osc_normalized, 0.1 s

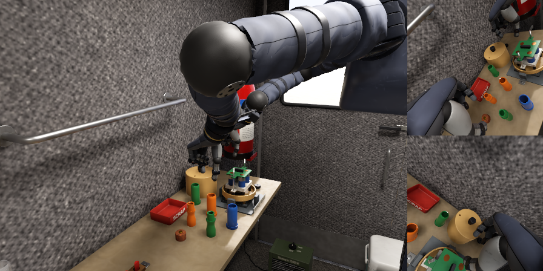R 513 -28 947, -1 0 -100, 99 12 -1, 26, tips 15 18 124, 15 75 125, 6 44 74, -10 40 66, -21 39 59. L 423 223 977, 0 0 -100, -92 39 0, 29, tips 15 -17 124, 15 -77 125, 6 -44 74, -10 -40 66, -21 -39 60. Base. Camera -20 852 1305, 57 -78 -27, -81 -58 -2

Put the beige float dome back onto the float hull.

[0.129, 0.010, -0.024, 0.000, 0.000, 0.000, 0.45, 0.000, 0.000, 0.000, 0.000, 0.000, 0.000, 0.000, 0.000, 0.000, 0.000, 0.000, 0.000, 0.000, 0.000, 0.000, 0.000, 0.000, 0.000, 0.000, 0.000, 0.000, 0.40, 0.000, 0.000, 0.000, 0.000, 0.000, 0.000, 0.000, 0.000, 0.000, 0.000, 0.000, 0.000, 0.000, 0.000, 0.000, 0.000, 0.000, 0.000]
